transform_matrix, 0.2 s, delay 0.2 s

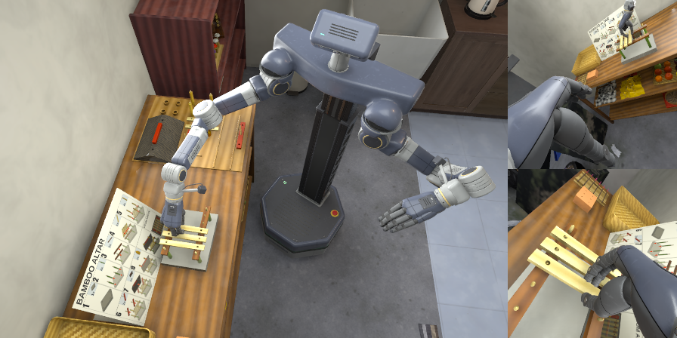R 683 -214 146, -2 0 -100, 89 46 -2, 15, tips 15 32 124, 23 62 125, 6 61 125, -10 43 56, -22 41 51. L 312 409 395, 19 -15 -97, -77 60 -24, 96, tips 15 12 123, 21 -106 124, 4 -106 125, -13 -107 122, -28 -104 102. Base. Camera 923 312 1374, -42 -32 -85, -60 80 0
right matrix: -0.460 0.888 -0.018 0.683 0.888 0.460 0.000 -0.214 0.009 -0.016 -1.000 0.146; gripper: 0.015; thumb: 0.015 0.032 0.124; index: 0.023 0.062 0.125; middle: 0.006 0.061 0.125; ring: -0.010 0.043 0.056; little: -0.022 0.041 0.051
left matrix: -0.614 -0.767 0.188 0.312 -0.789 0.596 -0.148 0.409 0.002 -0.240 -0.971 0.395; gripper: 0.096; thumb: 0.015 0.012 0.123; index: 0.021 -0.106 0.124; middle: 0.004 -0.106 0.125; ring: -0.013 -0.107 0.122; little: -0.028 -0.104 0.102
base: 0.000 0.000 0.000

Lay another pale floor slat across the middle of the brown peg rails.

right matrix: -0.460 0.888 -0.022 0.683 0.888 0.460 0.001 -0.214 0.010 -0.019 -1.000 0.144; gripper: 0.021; thumb: 0.015 0.028 0.125; index: 0.024 0.064 0.125; middle: 0.006 0.064 0.125; little: -0.021 0.041 0.051
left matrix: -0.614 -0.767 0.188 0.313 -0.789 0.596 -0.148 0.409 0.002 -0.240 -0.971 0.395
